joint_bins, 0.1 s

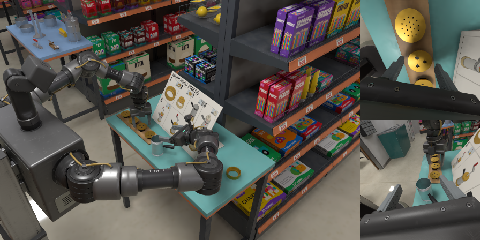R joints 84 42 -98 87 -21 45 -118, 571 -108 992, -10 93 -34, 99 11 0, 88. L joints 101 6 -134 68 -54 26 -145, 633 161 862, 0 0 -100, 87 -50 0, 71. Torso joints 713. Base. Camera -197 -898 1929, 58 54 -62, 68 -73 0

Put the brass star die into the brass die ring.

128 128 128 128 128 128 128 205 127 127 128 127 129 128 128 165 128 128 128 128
